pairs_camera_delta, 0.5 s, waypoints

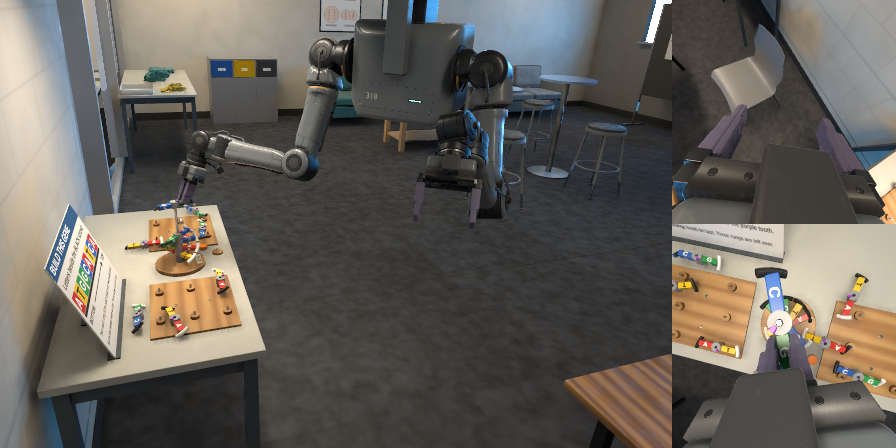R -515 -83 1689, -34 94 10, -67 -31 67, 17. L 208 -14 957, -21 89 -41, -97 -13 22, 94. Base. Camera 854, 4 -91 -40

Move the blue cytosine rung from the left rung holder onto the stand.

R: position x=-17 y=+24 z=+21 rotation rx=+1.1 ry=-30.1 rz=-12.9 grip=-17 | L: position x=-1 y=+0 z=+0 | base forward=+0 left=+0 turn_left=+0.0
